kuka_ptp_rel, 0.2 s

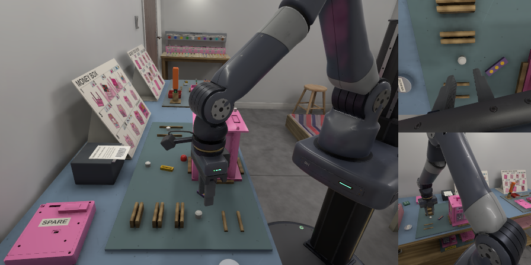R joints 6 46 84 0 50 10, 539 -49 72, 0 0 -100, -27 -96 0, 31. Torso joints 506. Base. Camera 797 305 443, -49 -75 -44, -84 53 4

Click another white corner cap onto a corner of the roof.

PTP_REL {A1 0.03, A2 0.92, A3 -0.56, A4 0.00, A5 -0.35, A6 -0.03}
